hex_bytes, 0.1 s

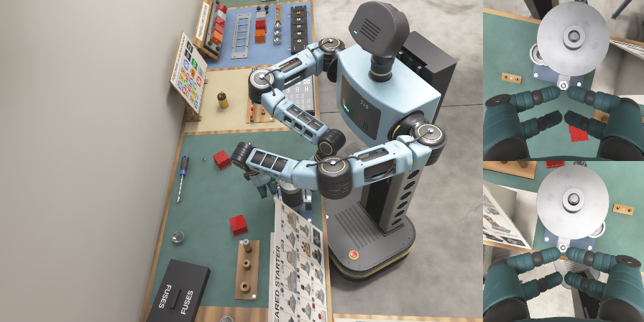R 62 1167 734, -31 95 -4, -14 0 99, 6, tips 19 -11 109, 19 11 109, -19 9 108, -19 -9 107. L -79 1166 736, 31 95 5, 13 1 -99, 8, tips 19 12 109, 19 -12 109, -19 -9 107, -19 9 107. Base. Camera 2124, -13 80 59, 99 16 0

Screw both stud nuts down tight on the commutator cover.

80A802801800800800F19800800800800800800800800800800800800800800800800800800ED5800800800800800800800800800800800800800800800
